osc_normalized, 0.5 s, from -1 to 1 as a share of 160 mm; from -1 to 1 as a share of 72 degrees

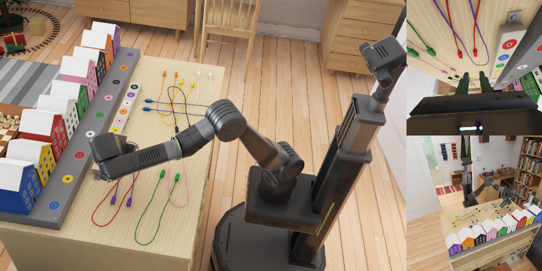R 622 183 966, -4 -67 -75, 100 -6 0, 24. Base. Camera 299 1066 1962, 6 -71 -70, -99 -15 7

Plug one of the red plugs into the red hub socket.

[0.037, -0.021, -0.076, -0.001, 0.001, 0.007, 0.57, 0.000, 0.000, 0.000]
